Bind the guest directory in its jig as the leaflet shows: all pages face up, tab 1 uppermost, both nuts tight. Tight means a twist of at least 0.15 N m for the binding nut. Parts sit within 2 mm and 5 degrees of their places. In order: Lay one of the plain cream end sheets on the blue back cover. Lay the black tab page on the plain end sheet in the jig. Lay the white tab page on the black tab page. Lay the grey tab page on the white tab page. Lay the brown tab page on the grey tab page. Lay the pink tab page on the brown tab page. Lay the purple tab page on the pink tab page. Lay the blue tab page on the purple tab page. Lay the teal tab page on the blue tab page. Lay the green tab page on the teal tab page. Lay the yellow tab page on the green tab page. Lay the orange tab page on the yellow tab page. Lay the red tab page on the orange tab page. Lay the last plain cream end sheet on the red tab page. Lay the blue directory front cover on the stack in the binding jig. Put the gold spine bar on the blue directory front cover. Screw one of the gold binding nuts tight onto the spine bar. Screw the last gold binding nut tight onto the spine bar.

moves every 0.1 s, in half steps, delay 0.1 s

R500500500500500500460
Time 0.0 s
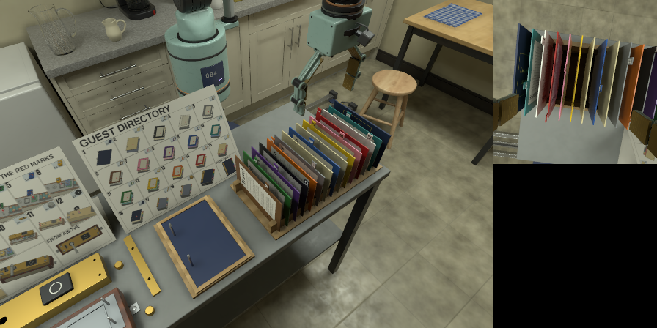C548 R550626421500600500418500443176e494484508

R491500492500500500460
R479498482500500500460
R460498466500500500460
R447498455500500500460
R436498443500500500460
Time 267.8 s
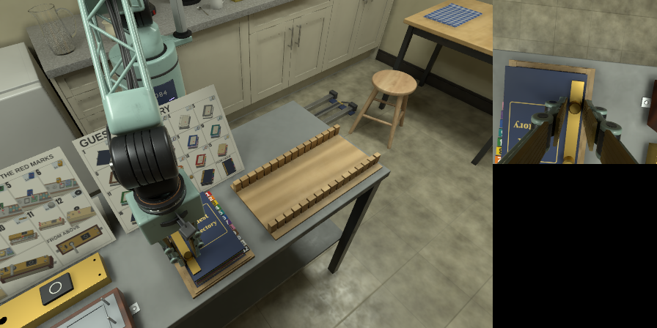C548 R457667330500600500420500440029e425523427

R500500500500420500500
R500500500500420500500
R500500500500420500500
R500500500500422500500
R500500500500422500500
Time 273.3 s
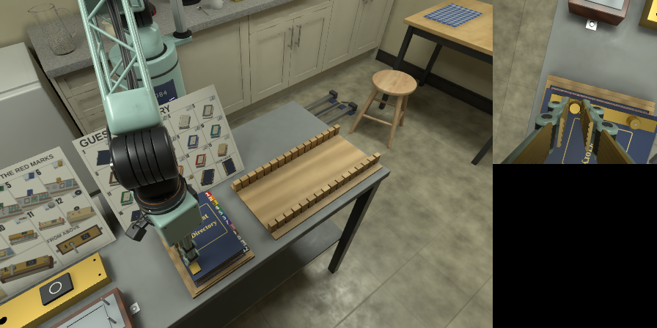C548 R457667330500600500439500580020e425523427

R500500500500580500500
R500500500500580500500
R500500500500578500500
R500500500500578500500
R500500500500580500500
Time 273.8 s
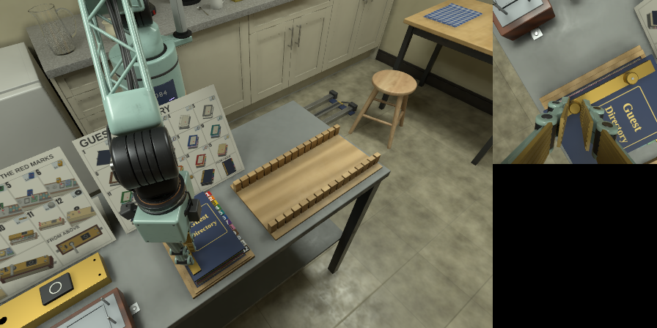C548 R457667330500600500510500599020e425523427

R500500500500580500500
R500500500500580500500
R500500500500580500500
R500500500500574500500
R500500500500546500500
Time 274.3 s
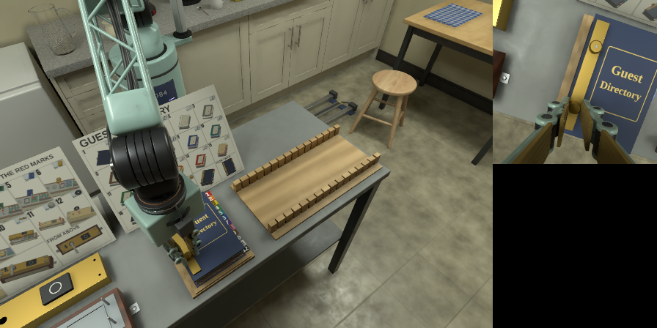C548 R457668330500600500571500571020e425523427

hold
hold
hold
R500500500500500500515
R500500500500500500508
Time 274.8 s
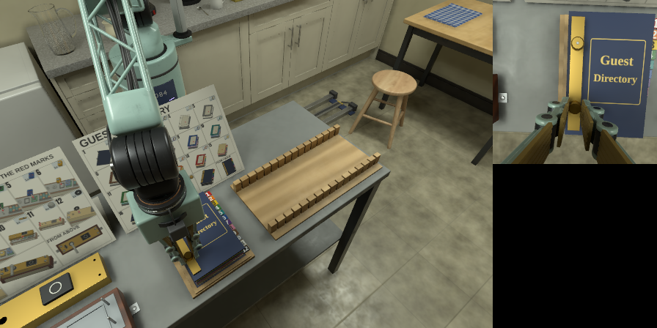C548 R457668330500600500588500548020e425523427

hold
hold
R500500500500482500500
R500500500500450500500
R500500500500428500500
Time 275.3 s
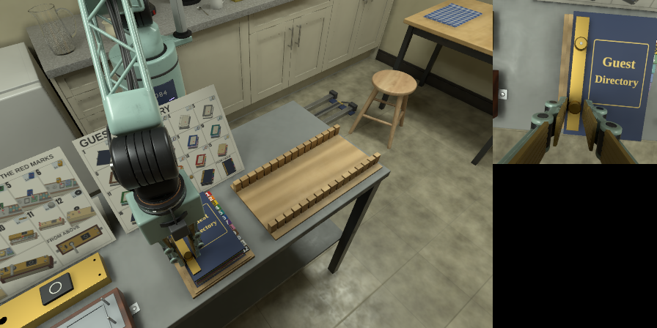C548 R457668330500600500582500557029e425523427

R500500500500420500500
R500500500500420500500
R500500500500420500500
R500500500500420500500
R500500500500420500500
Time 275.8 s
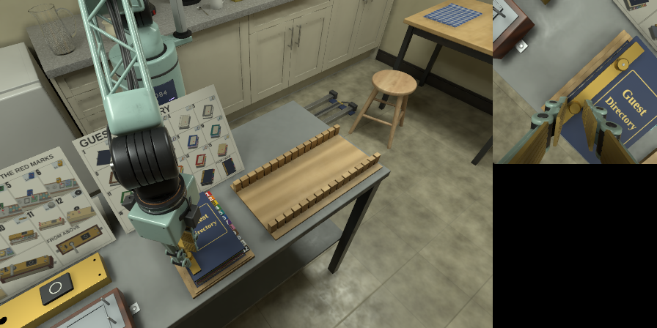C548 R457668330500600500521500598029e425523427

R500500500500420500500
R500500500500420500500
R500500500500420500500
R500500500500422500500
R500500500500422500500
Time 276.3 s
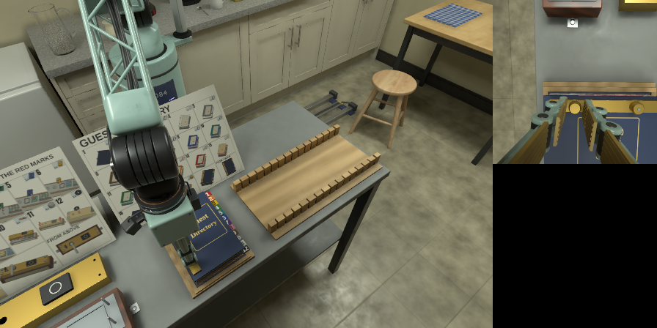C548 R457668330500600500454500589029e425523427

R500500500500420500500
R500500500500420500500
R500500500500422500500
R500500500500422500500
R500500500502420501500
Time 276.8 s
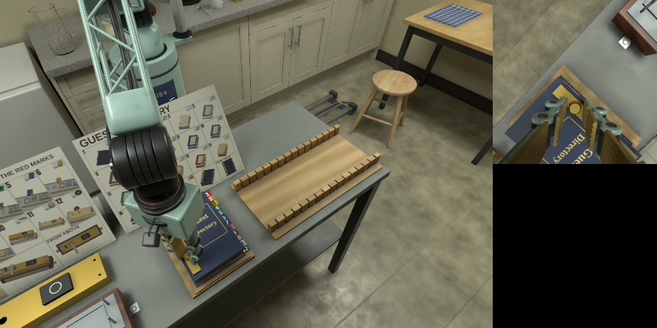C548 R457668330500600500404500527029e425523427

R500500500502420501500
R500500500500420500500
R500500500500420500500
R500500500500420500500
R500500500500420500500
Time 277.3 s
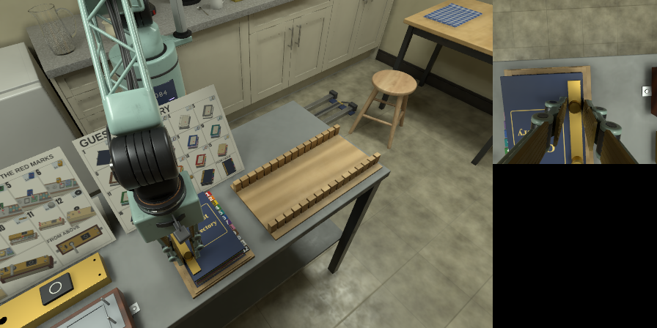C548 R457667330500600500412500453029e425524426

R500500500500422500500
R500500500500420500500
R500500500500420500500
R500498500500422500500
R500500500500422500500
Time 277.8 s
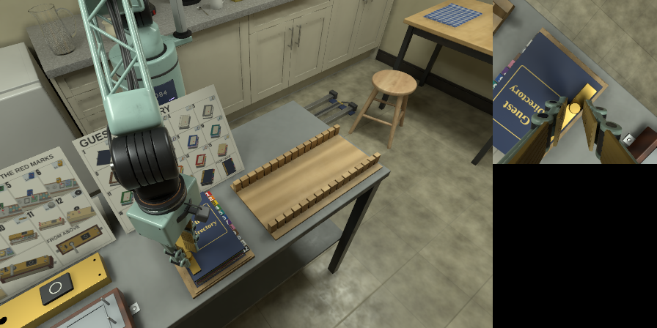C548 R457667330500600500469500405029e425524426

R500502500500420500500
R500500500500420500500
R500500500500420500500
R500500500500420500500
R500500500500420500500
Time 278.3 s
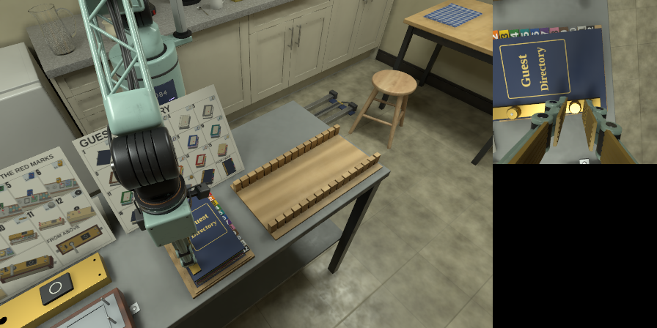C548 R457668330500600500536500407029e425523427

R500500500500422500500
R500500500500422500500
R500500500500420500500
R500500500500420500500
R500500500501420498500
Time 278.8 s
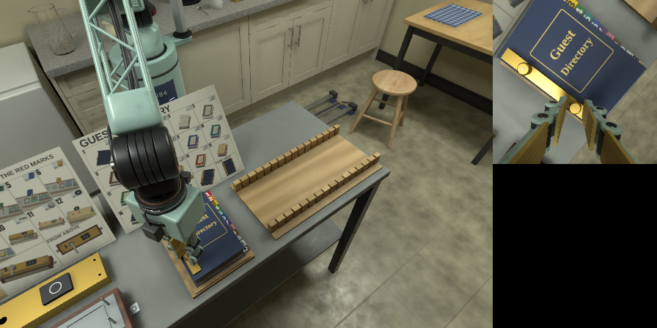C548 R457668330500600500593500464029e425523427

R500498500501420498500
R500500500500440500500
R500500500500472500500
hold
R500500500
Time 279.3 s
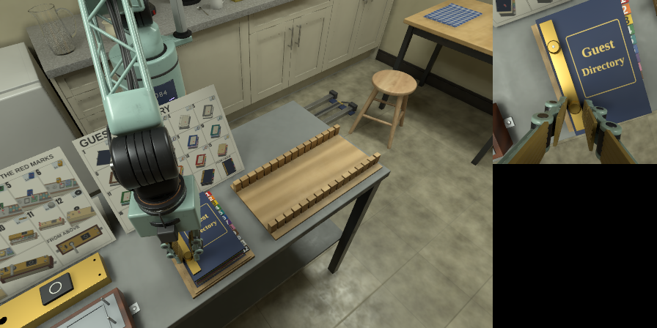C548 R457667330500600500599500514029e425523427

R502500501500502500471
hold
hold
hold
hold
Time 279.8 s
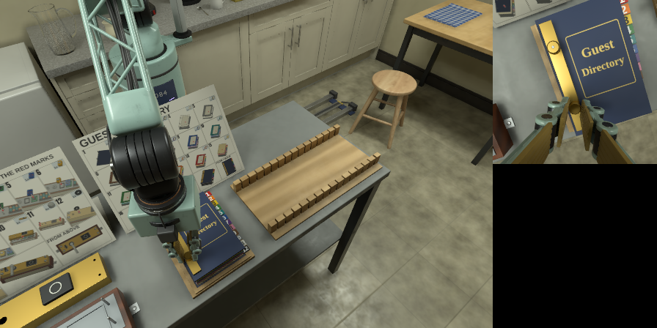C548 R457668330500600500599500513020e425523427

hold
R500500500500518500500
R500500500500550500500
R500500500500572500500
R500500500500580500500
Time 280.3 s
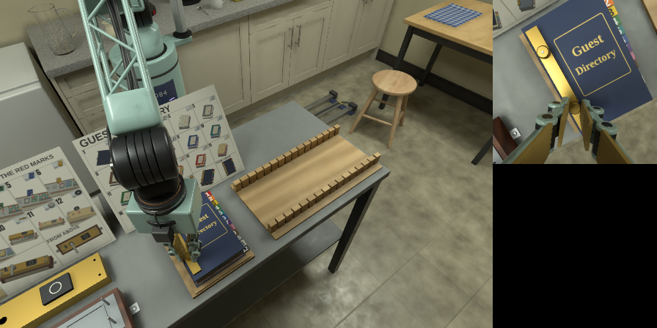C548 R457668330500600500600500496020e425523427

R500500500500580500500
R500500500500580500500
R498500499500578500500
R498500499500580500500
R500500500500580500500
